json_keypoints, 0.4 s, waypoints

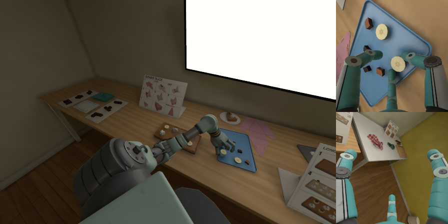R 258 -470 580, 84 -45 -29, -32 -86 40, 142, tips 0 -82 147, 71 41 147, -71 41 147. L 575 206 27, 36 -46 -81, -93 -21 -29, 44, tips 0 30 146, 26 -15 146, -26 -15 146. Base. Head 56 37. Camera 72 73 621, 44 66 -61, 83 -56 0
{"right": {"points": [156.8, -415.4, 615.4, 284.3, -400.1, 548.4, 231.7, -539.4, 612.5], "thumb": [0.0, -81.8, 146.7], "index": [70.7, 40.8, 146.7], "middle": [-70.7, 40.8, 146.7]}, "left": {"points": [532.0, 261.2, 124.5, 545.3, 199.1, 17.9, 604.9, 212.7, 36.5], "thumb": [0.0, 29.5, 146.4], "index": [26.1, -14.8, 146.4], "middle": [-26.2, -15.4, 146.2]}, "base": [0.0, 0.0, 0.000], "head": [0.981, 0.653]}

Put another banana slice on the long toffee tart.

{"right": {"points": [157.3, -414.9, 615.4, 284.8, -399.5, 548.5, 232.1, -538.8, 612.5]}, "left": {"points": [530.6, 262.4, 121.0, 555.7, 203.1, 17.8, 592.1, 211.4, 29.3], "thumb": [0.0, 22.8, 144.6], "index": [16.8, -10.1, 143.5], "middle": [-16.4, -8.5, 143.1]}, "base": [-0.2, 0.3, 0.001]}
